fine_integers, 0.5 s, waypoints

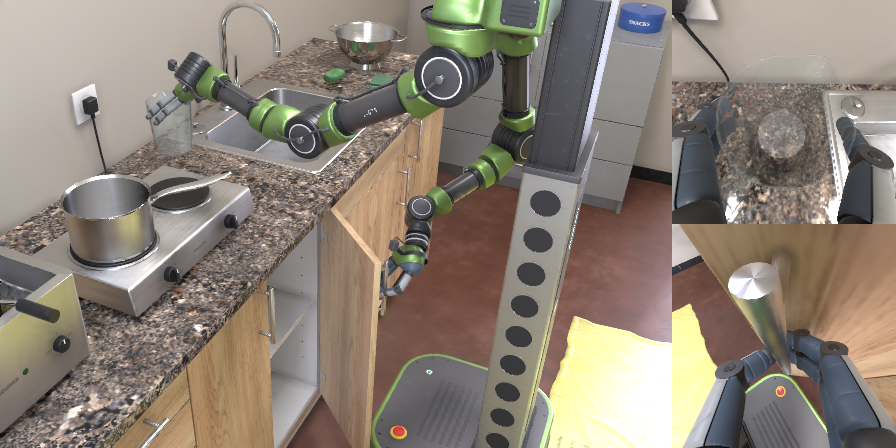R 230 153 745, 40 66 -63, 85 -52 0, 0, tips 0 0 141, 12 -2 142, -12 1 144. L 882 64 1076, 70 -7 -71, -9 -100 0, 115, tips 0 69 146, 12 -66 148, -12 -60 147. Camera -252 1484 1855, 35 -77 -54, -91 -42 2
22991,15321,74456,-21915,-12251,-10355,0,0,-20,14068,1152,-153,14223,-1152,110,14391,88221,6445,107605,28669,-1307,11872,11502,0,6915,14641,1151,-6630,14833,-1152,-5963,14701

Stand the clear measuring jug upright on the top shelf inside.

22730,14985,74308,-21963,-12255,-10265,0,0,2045,12664,1152,-1613,13405,-1151,-1664,13295,69797,6589,107071,28306,-2657,11655,10046,0,5919,14990,1151,-6060,15000,-1151,-4619,14879
